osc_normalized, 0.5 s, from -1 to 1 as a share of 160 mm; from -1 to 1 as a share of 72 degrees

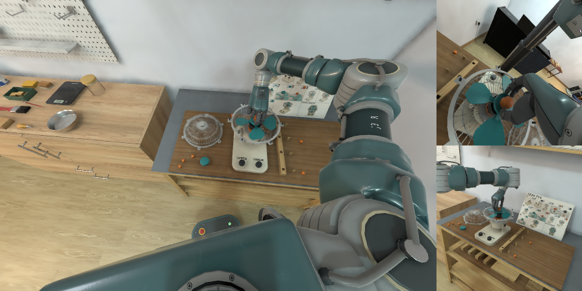R 499 -294 214, 1 0 -100, -94 35 -1, 37, tips 15 21 125, 24 73 126, 6 73 125, -10 40 66, -22 39 59. Base. Head -14 60. Camera 119 -21 723, 48 -11 -87, -23 -97 0

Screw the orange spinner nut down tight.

[-0.002, 0.003, 0.008, 0.000, 0.000, 0.000, 0.47, -0.001, 0.038, 0.003, 0.000, -0.037, 0.000, 0.000, -0.031, 0.000, 0.000, 0.000, 0.000, 0.000, 0.000, 0.000, 0.000, 0.000, 0.000, 0.000, 0.000]
